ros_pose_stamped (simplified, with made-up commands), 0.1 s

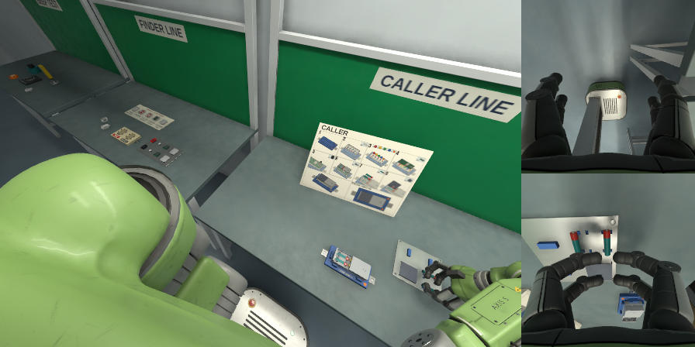R 469 -383 39, 0 24 -97, -100 1 0, 13, tips 18 -15 131, 18 14 131, -18 15 130, -18 -15 130. L 62 596 96, 0 0 -100, 99 -11 0, 126, tips 18 74 147, 18 -74 147, -18 -74 147, -18 74 147. Base. Camera 96 40 749, 53 33 -78, 52 -85 0
right_pose: {position: {x: 0.4694, y: -0.3834, z: 0.0395}, orientation: {x: -0.699, y: 0.705, z: 0.084, w: 0.086}}
right_gripper: {position: 0.0132}
right_thumb: {thumb_x: 0.0184, thumb_y: -0.0151, thumb_z: 0.1310}
right_index: {index_x: 0.0184, index_y: 0.0142, index_z: 0.1307}
right_middle: {middle_x: -0.0184, middle_y: 0.0146, middle_z: 0.1305}
right_ring: {ring_x: -0.0184, ring_y: -0.0147, ring_z: 0.1304}
left_pose: {position: {x: 0.0616, y: 0.5963, z: 0.0960}, orientation: {x: 0.743, y: 0.669, z: -0.001, w: 0.000}}
left_gripper: {position: 0.1261}
left_thumb: {thumb_x: 0.0184, thumb_y: 0.0740, thumb_z: 0.1466}
left_index: {index_x: 0.0184, index_y: -0.0741, index_z: 0.1465}
left_middle: {middle_x: -0.0184, middle_y: -0.0741, middle_z: 0.1465}
left_ring: {ring_x: -0.0184, ring_y: 0.0741, ring_z: 0.1465}
base: {forward: 0.0000, left: 0.0000, turn_left: 0.000}

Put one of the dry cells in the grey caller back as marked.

right_pose: {position: {x: 0.4700, y: -0.3843, z: 0.0241}, orientation: {x: -0.699, y: 0.705, z: 0.084, w: 0.086}}
right_gripper: {position: 0.0130}
right_thumb: {thumb_x: 0.0184, thumb_y: -0.0141, thumb_z: 0.1305}
right_index: {index_x: 0.0184, index_y: 0.0150, index_z: 0.1300}
right_middle: {middle_x: -0.0184, middle_y: 0.0146, middle_z: 0.1302}
right_ring: {ring_x: -0.0184, ring_y: -0.0148, ring_z: 0.1304}
left_pose: {position: {x: 0.0617, y: 0.5962, z: 0.0960}, orientation: {x: 0.743, y: 0.669, z: -0.001, w: 0.000}}
